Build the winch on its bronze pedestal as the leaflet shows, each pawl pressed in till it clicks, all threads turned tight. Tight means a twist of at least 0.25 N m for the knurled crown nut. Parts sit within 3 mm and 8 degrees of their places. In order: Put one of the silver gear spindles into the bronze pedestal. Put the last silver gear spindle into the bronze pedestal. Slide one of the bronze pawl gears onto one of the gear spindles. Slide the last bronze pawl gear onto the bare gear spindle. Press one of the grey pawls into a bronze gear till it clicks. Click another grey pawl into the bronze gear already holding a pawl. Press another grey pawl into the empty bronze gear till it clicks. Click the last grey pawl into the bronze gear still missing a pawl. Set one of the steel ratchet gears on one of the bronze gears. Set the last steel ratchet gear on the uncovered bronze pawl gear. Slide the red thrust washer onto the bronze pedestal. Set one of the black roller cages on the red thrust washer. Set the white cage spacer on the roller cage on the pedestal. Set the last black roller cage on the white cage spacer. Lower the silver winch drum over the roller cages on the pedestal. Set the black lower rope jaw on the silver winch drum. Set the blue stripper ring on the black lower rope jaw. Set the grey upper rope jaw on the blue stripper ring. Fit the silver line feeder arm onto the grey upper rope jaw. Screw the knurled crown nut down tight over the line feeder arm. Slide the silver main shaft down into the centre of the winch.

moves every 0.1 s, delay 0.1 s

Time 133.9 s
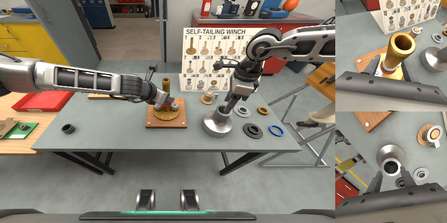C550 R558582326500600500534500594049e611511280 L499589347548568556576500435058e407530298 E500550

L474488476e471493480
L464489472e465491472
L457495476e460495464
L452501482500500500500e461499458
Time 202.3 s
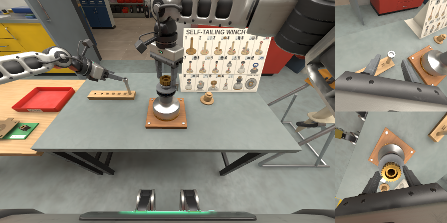C550 R498567346499600500420500560062e558510306 L438579372548567557576500435058e383531275 E500550

R500500500500447500500
R500500500500446500500
R500500500500446500500
R500500500500450499500
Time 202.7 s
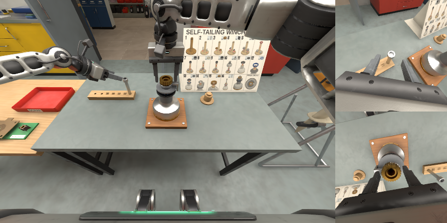C550 R498567346499600500401499483062e559513306 L438579372548567557576500435058e383531275 E500550

R500500500500469499500
hold
R500500500500499500500
hold
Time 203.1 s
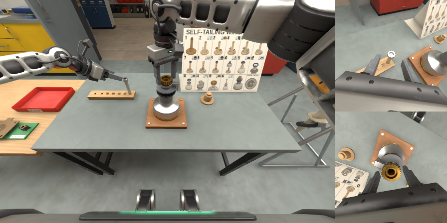C550 R498567346500600500420500440062e558514306 L438579372548567557576500435058e383531275 E500550

R500500500500500500460
R500500500500500500460
R500500500500500500460
R500500500500500500490
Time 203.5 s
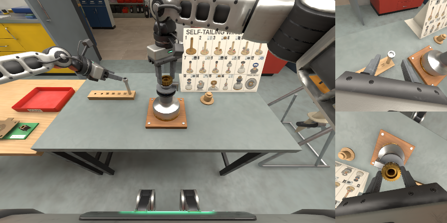C550 R498567346500600500420500440050e558514306 L438579372548567557576500435058e383531275 E500550

R500500500500504500490
R500500500500523500490
R500500500500543500500e500493498
R500500500500551500500
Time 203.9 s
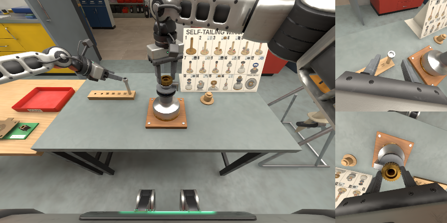C550 R498567346500600500408500460050e558514306 L438579372548567557576500435058e383531275 E500550

R500500500500553500500
R500500500500553500500
R500500500500553500500
R500500500500554500500
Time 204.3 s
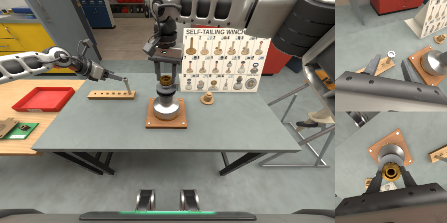C550 R498567346500600500407500538050e558511306 L438579372548567557576500435058e383531275 E500550

R500500500500554500500
R500500500500553500500e499491497
R500500500500553500500
R500500500500554500500
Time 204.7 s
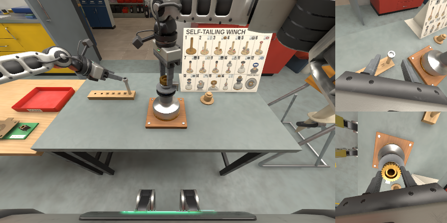C550 R498567346500600500464500593050e558509305 L438579372548567557576500435058e383531275 E500550

R500500500500554500500
R500500500500553500500
R500500500500553500500
R500500500500554500500
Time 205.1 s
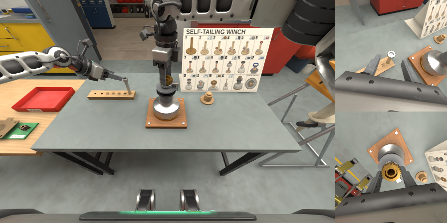C550 R498567346499600500542500591050e557506304 L438579372548567557576500435058e383531275 E500550

R500500500500554500500e496489496
R500500500500553500500
R500500500500553500500
R500500500500553500500
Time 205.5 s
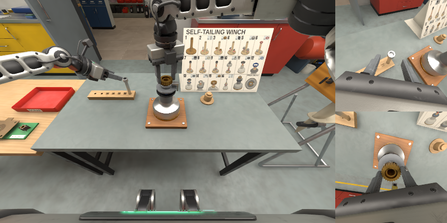C550 R498567346500600501595500532050e556502303 L438579372548567557576500435058e383531275 E500550

R500500500500554500500
R500500500500554500500
R500500500500553500500
R500500500500553500500
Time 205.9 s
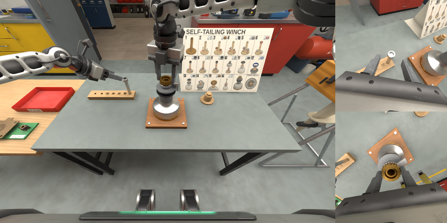C550 R498567346500600501588500453050e554499302 L438579372548567557576500435058e383531275 E500550

R500500500500553500500
R500500500500554500500e492490494
R500500500500554500500
R500500500500553500500
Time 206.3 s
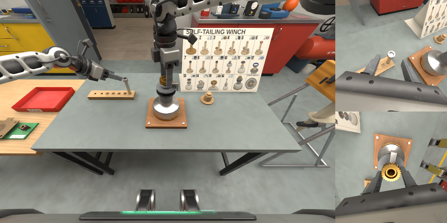C550 R498567346500600500527500404050e551495300 L438579372548567557576500435058e383531275 E500550

R500500500500549500500
R500500500500531500500
R500500500500511500500
hold
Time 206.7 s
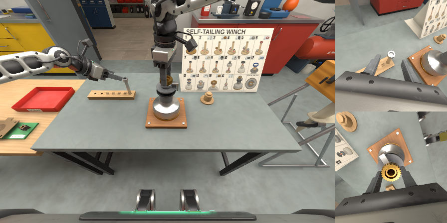C550 R498567346500600500470500405050e548493298 L438579372548567557576500435058e383531275 E500550

hold
R500500500500500500512
hold
hold
hold
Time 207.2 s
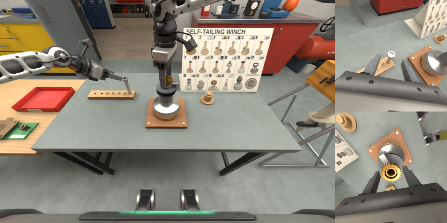C550 R498567346500600500470500405062e548493298 L438579372548567557576500435058e383531275 E500550

R500500500500488500500
R500500500500466500500
R501500499500452500500
R500500500500447500500
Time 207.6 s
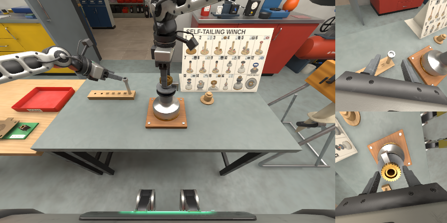C550 R498567346500600500493500400062e550494299 L438579372548567557576500435058e383531275 E500550

R500500500500447500500
R500500500500447500500e504506504
R500500500500446500500
R500500500500446500500
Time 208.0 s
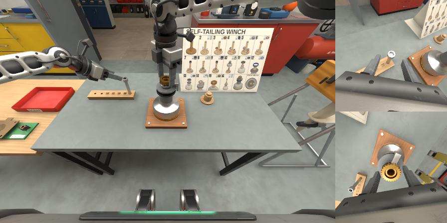C550 R498567346500600500567500426062e553497301 L438579372548567557576500435058e383531275 E500550

R500501500500447500500
R500500500500447500500
R500500500500447500500
R500500500500447500500
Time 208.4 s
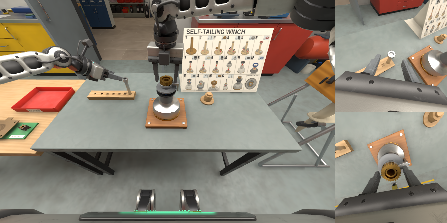C550 R498567346500600500600500498062e555501302 L438579372548567557576500435058e383531275 E500550

R499500500500447500500
R500500500500447500500
R500500500500446500500e503506502
R500500500500446500500
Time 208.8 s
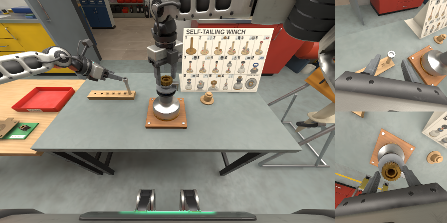C550 R498567346500600500571500570062e557505304 L438579372548567557576500435058e383531275 E500550

R500500500500447500500
R500501500500447500500
R500500500500447500500
R500500500500447500500e501504501
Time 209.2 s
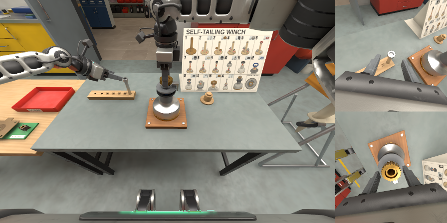C550 R498567346500600500498500600062e558508305 L438579372548567557576500435058e383531275 E500550

R500500500500446500500
R500500500500446500500
R500500500500447500500
R500500500500447500500
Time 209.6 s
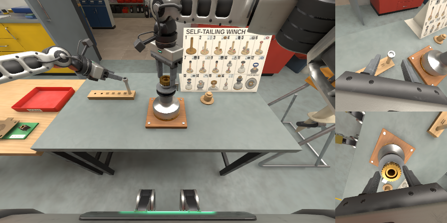C550 R498567346500600500426500567062e558510305 L438579372548567557576500435058e383531275 E500550

R500500500500447500500
R500500500500447500500
R500500500500446500500e499502501
R500500500500446499500
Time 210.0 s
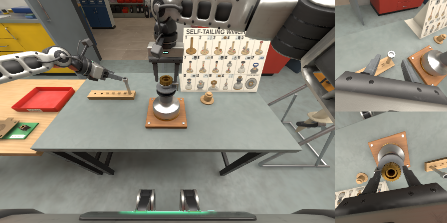C550 R498567346499600500401499483062e559513306 L438579372548567557576500435058e383531275 E500550

R500500500500459499500
R500501500500481500500
R500500500500495500500
R500500500
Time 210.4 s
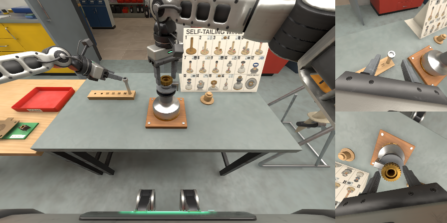C550 R498567346500600500420500440062e559514306 L438579372548567557576500435058e383531275 E500550

hold
R500500500500500500460
R500500500500500500460
R500500500500500500460
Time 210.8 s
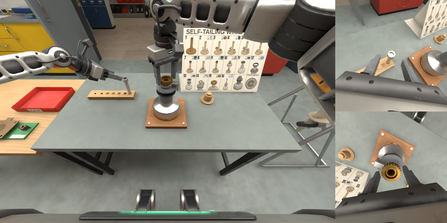C550 R498567346500600500420500439061e558514306 L438579372548567557576500435058e383531275 E500550

R500500500500500500490
R500500500500512500490
R500500500500534500490
R500500500500549500500
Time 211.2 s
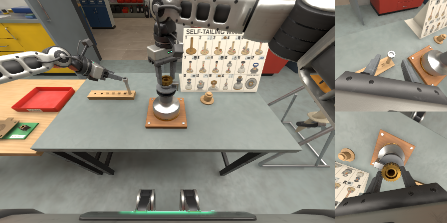C550 R498567346500600500416500445049e558514306 L438579372548567557576500435058e383531275 E500550

R500500500500553500500
R500500500500553500500e500493498
R500500500500553500500
R500500500500554500500
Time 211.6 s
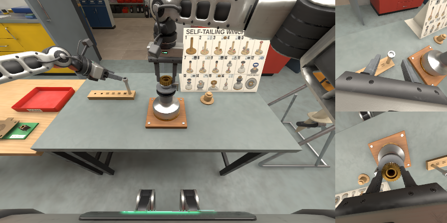C550 R498567346500600500402500518049e558512306 L438579372548567557576500435058e383531275 E500550

R500500500500554500500
R500500500500553500500
R500500500501553500500
R501500500501554500500e500490497
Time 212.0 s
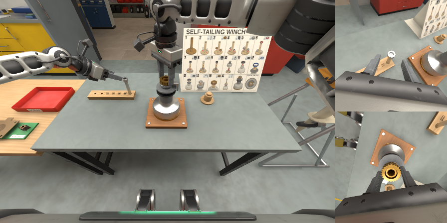C550 R498567346500600500445500584049e558510305 L438579372548567557576500435058e383531275 E500550

R501500500500554500500
R501500500500553500500
R501500500500553500500
R501500500500554500500
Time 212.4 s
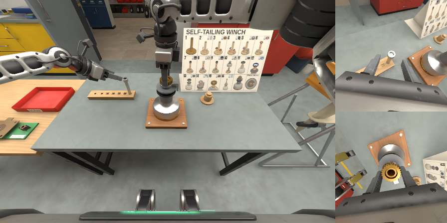C550 R498567346500600500523500597049e557507304 L438579372548567557576500435058e383531275 E500550

R501500500500554500500
R501500499500553500500
R501500499500553500500e495490497
R500500499500554500500
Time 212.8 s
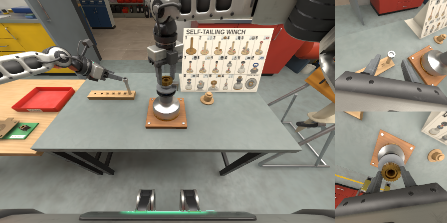C550 R498567346499600501586500551049e557504304 L438579372548567557576500435058e383531275 E500550

R500500499499554500500
R500500499499553500500
R500500499500553500500
R500500499500553500500
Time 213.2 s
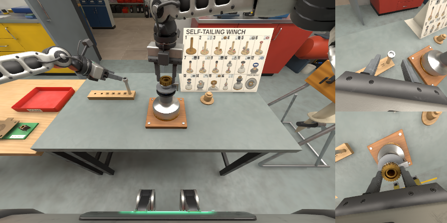C550 R498567346500600500596500472049e555500302 L438579372548567557576500435058e383531275 E500550

R500500499499554500500e492490495
R500500499499554500500
R500500500500553500500
R500500500500553499500
